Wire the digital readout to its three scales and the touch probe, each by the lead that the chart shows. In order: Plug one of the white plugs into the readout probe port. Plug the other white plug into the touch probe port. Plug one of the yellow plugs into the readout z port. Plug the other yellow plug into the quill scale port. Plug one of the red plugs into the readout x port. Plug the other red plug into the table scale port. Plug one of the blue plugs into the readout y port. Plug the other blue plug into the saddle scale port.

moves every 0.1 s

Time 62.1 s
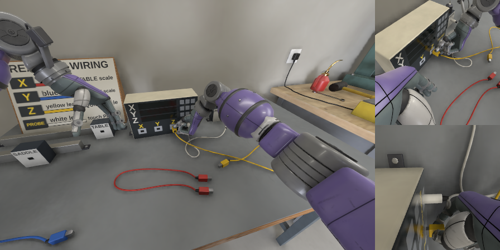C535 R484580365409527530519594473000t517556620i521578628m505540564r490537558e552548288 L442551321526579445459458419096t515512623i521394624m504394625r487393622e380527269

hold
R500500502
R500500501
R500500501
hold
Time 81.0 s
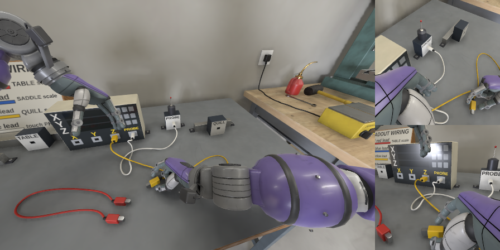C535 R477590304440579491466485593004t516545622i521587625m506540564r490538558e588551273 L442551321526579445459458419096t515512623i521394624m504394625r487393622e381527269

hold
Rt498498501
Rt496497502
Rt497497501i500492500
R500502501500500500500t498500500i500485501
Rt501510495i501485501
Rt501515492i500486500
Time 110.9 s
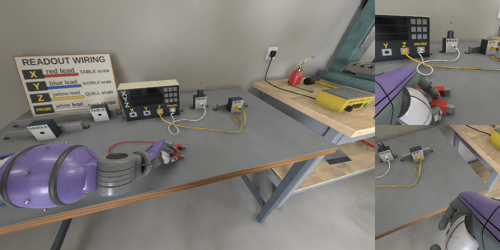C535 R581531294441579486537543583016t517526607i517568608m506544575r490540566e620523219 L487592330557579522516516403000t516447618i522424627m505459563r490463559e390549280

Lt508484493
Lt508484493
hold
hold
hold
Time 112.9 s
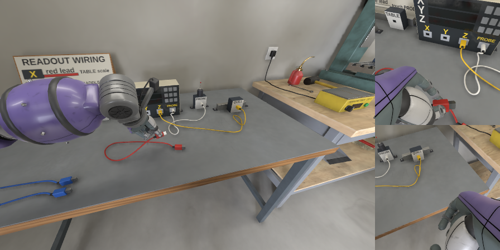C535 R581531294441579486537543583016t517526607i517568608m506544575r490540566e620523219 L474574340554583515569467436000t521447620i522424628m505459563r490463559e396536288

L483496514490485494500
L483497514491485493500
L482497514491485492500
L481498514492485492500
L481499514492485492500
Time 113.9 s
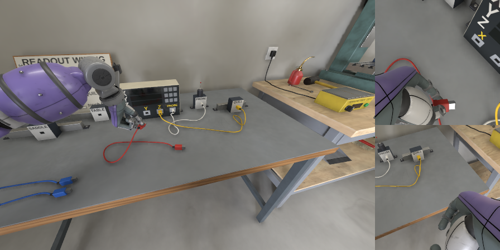C535 R581531294441579486537543583016t517526607i517568608m506544575r490540566e620523219 L453572357568568527571430498000t521447620i522424628m505459563r490463559e394537286

L482502515496485489500
L482503515496485489500
L483505515496485489500
L485505514497485489500
L485505514498485489500
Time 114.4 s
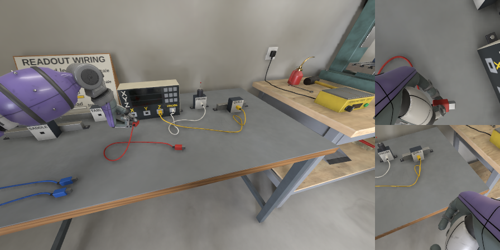C535 R581531294441579486537543583016t517526607i517568608m506544575r490540566e620523219 L444574365571555543552417521000t521447620i522423628m505459563r490463559e392538284

L485505514499485488500
L486506514499485488500
L488506514500485489500
L490506513500485489500
L491507512501486489500
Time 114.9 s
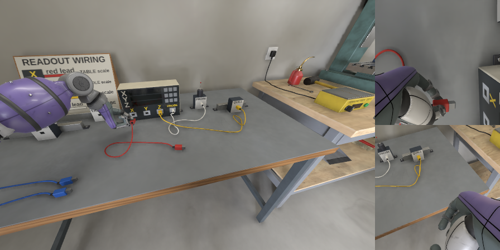C535 R581531294441579486537543583016t517526607i517568608m506544575r490540566e620523219 L438577373568542560527409533000t521447620i522423628m505459563r490463559e391541282

L493507511502488490500
L493508514501492493500
L492509516500495497500
L496506511500498499500
hold
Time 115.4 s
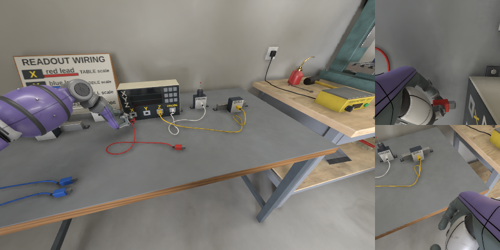C535 R581531294441579486537543583016t517526607i517568608m506544575r490540566e620523219 L434580380563534570512407534000t521447620i522423628m505459563r490463559e392544283

L500500500
hold
L500500501501500501500
L498500506506502504500
L496500510510503507500
L497501507507502505500
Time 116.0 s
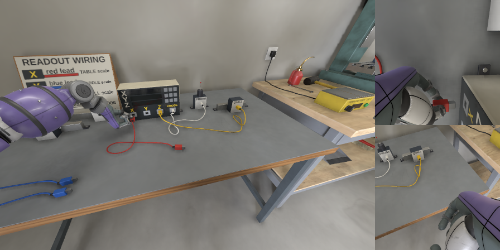C535 R581531294441579486537543583016t517526607i517568608m506544575r490540566e620523219 L433580383563532571519405526000t521447620i522423628m505459563r490463559e392545283

L499501502
hold
hold
L499500504500500501500
L498500507
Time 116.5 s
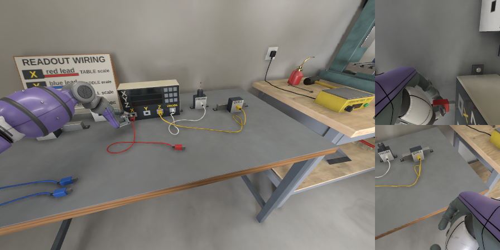C535 R581531294441579486537543583016t517526607i517568608m506544575r490540566e620523219 L433580385563532571521405524000t521447620i522423628m505459563r490463559e393545284

L498500508
L498499508
L499499506
L499500505
hold
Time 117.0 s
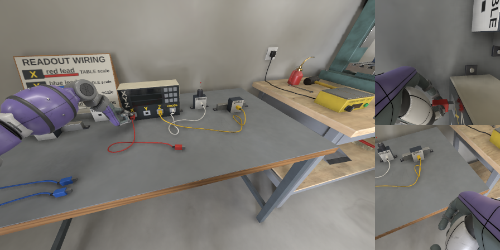C535 R581531294441579486537543583016t517526607i517568608m506544575r490540566e620523219 L432580388563532571521405524000t521447620i522423628m505459563r490463559e396545286

hold
hold
L500499504
L499499506
L499499507
L500500507
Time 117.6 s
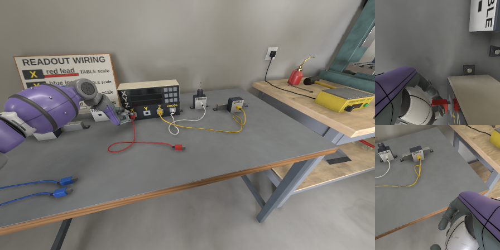C535 R581531294441579486537543583016t517526607i517568608m506544575r490540566e620523219 L432580389563532571521405525000t520446620i521423628m505459563r490463559e397545288

L500499506
hold
L501500503e499496500
L501500501
hold
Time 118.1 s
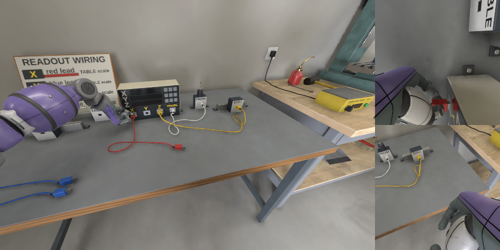C535 R581531294441579486537543583016t517526607i517568608m506544575r490540566e620523219 L432580389563532571521405525000t520446620i522422628m505459563r490463559e397544288

hold
hold
Lt496510503i500487500
Lt495516504i500480498
L500500501t493521505i500477497
Lt497510502i500490498
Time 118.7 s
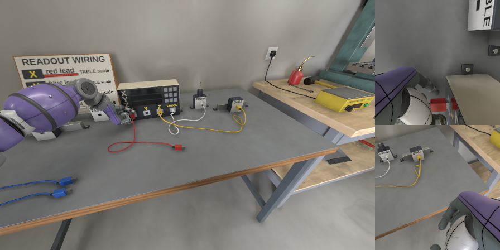C535 R581531294441579486537543583016t517526607i517568608m506544575r490540566e620523219 L432580389563532571521405524016t514462624i522402626m505459563r490463559e397544288

Lt500502501i499504500
Li500508500
Lt501499500i499507500
Lt501500500i500504500
Lt500501500i500501500
hold
Lt500501500
hold
L499500500
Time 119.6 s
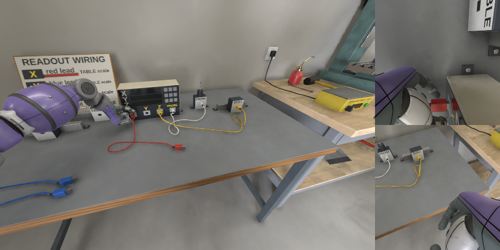C535 R581531294441579486537543583016t517526607i517568608m506544575r490540566e620523219 L432580389563532571521405524013t515463624i521410626m505459563r490463559e397544287

L496500497
L493500494
L490500492
L489500491
L493500494
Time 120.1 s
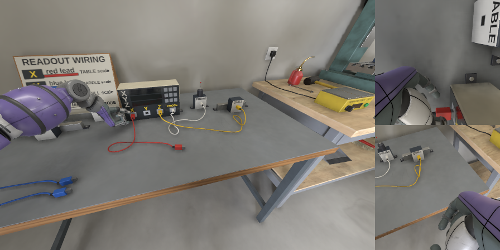C535 R581531294441579486537543583016t517526607i517568608m506544575r490540566e621523219 L427580386563532571521405524013t515463624i521410626m505459563r490463559e393544284

hold
hold
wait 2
L499497497498500505500t501520499i494505491m501497511r500497507
L498495495497501510500t501522493i495510483
L500494494496501514500t501518483i497510483r500498506
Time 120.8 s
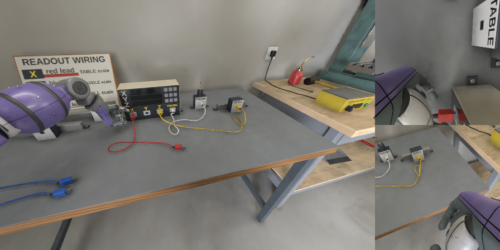C535 R581531294441579486537543583016t517526607i517568608m506544575r490540566e620523219 L427579384561538570528407526024t516477623i517418617m506457572r490460564e393542284

L502497495495501515500t500508484i500509490
L503499497494501516500t500501489i501510497
L504501498494501517500t500493496i501511500
L506502500495501517500t501490499i501505500
L507504501495501517500t501489499i500505500
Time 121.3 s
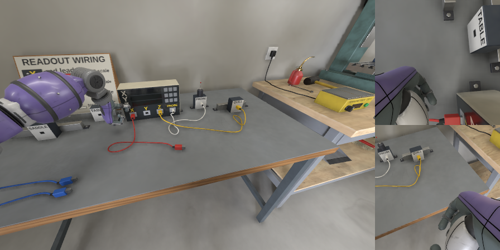C535 R581531294441579486537543583016t517526607i517568608m506544575r490540566e620523219 L428580382547561564554423534018t517478607i517433608m506456574r490460566e398539290

L508507502495501517500t500497498i501506497m500500499r500500499
L509509503495501516500t499505500i500502500m500501500r500499500
L510511504496500513500t500501501i500500501m500500501r500499500
L510511504497500509500t501498501m500500501r500500501
L509512504t501496500
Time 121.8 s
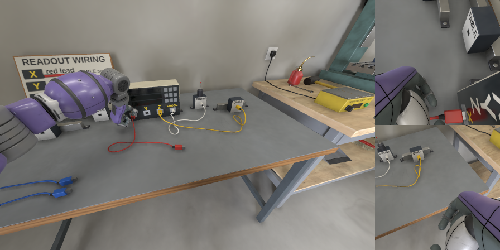C535 R581531294441579486537543583016t517526607i517568608m506544575r490540566e620523219 L432585384530576558573443538013t517474607i518435608m506457575r490459566e409538297

L507511503500500501500t500496498i500504498m500500499r500501500
L504507502t501488495i502513494m500500497r500500497
Lt500498499i500502499m500500499r500500499
L500500500t500502502i499495502m500500501
hold
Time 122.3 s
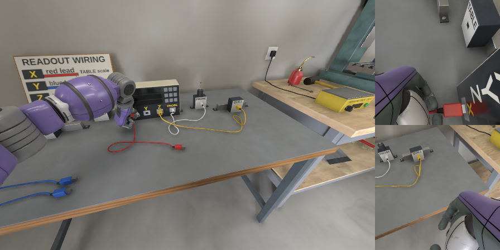C535 R581531294441579486537543583016t517526607i517568608m506544575r490540566e620523219 L434588385529576558573443538002t518467604i519441605m506457573r490460565e411540298

Lt500500501i500502501r500500501
L499500501t500496500
L499500502t500495500
L500500502500500501500t500496500i501505500
hold
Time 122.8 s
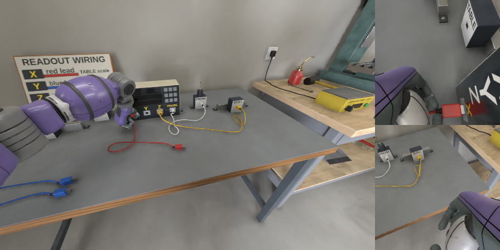C535 R581531294441579486537543583016t517526607i517568608m506544575r490540566e620523219 L434588385529576558573443538002t517466606i518441607m506457574r490460566e412540299

L499500500i500505500
Lt500498500i500505500
Li500505500
Lt501502500i501505499
Lt501499499i501503498
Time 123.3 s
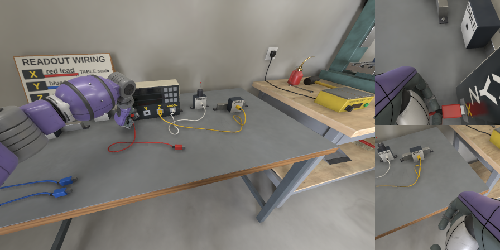C535 R581531294441579486537543583016t517526607i517568608m506544575r490540566e620523219 L433588385528576558574444538000t517465607i519446609m506457574r490460566e411540299

Lt501494497i501505496m500500498r500500498
Lt501491496i501507495m500500497r500500497
Lt501491496m500500497r500500497
L500500501m500500497r500500497
L500499503m500500497r500500497
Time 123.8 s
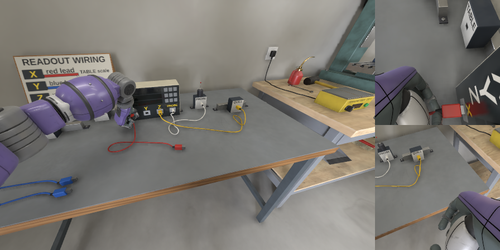C535 R581531294441579486537543583016t517526607i517568608m506544575r490540566e620523219 L434588385528577558574444538000t517464606i519447608m506457571r490460563e412540299

L499498506m500500497r500500497
L499498508m500500497r500499497
L499498509m500500497r500499497
L498499511m500500497r500499497
L498499511m500500497r500499498
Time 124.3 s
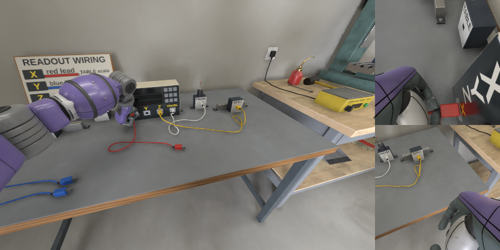C535 R581531294441579486537543583016t517526607i517568608m506544575r490540566e620523220 L433588388528577557574444539000t516462605i519446607m506457566r490459558e414539300

L497498511
L496498513
L496498513m500499499r500499499
hold
L496498509e502494501
